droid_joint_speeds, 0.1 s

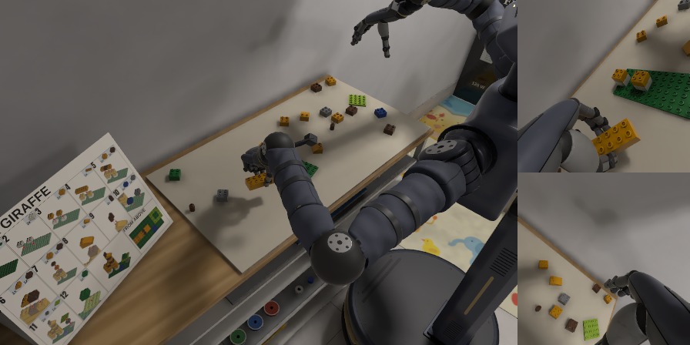R joints 108 42 -76 115 78 -97 71, 493 -134 298, 0 0 -100, 100 0 0, 96, tips 15 -12 123, 21 106 124, 4 106 125, -13 107 122, -28 104 102. L joints 53 86 -55 118 78 -54 15, 476 357 94, 0 0 -100, -94 34 0, 25, tips 15 -26 124, 24 -66 126, 7 -66 125, -10 -42 57, -22 -41 52. Torso joints 569. Camera -72 937 889, 50 -51 -70, -71 -70 0

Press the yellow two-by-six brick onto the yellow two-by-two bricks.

[0.00, 0.01, 0.00, 0.01, 0.00, 0.00, 0.00, 0.00, 0.000, 0.000, 0.000, 0.000, 0.000, 0.000, 0.000, 0.000, 0.000, 0.000, 0.000, 0.000, 0.000, 0.000, 0.000, 0.48, -0.81, -0.13, -0.62, 0.66, -0.49, -1.47, 0.89, 0.000, 0.000, 0.000, 0.000, 0.000, 0.000, 0.000, 0.000, 0.000, -0.001, -0.011, -0.009, -0.005, -0.013, -0.012, 0.001]
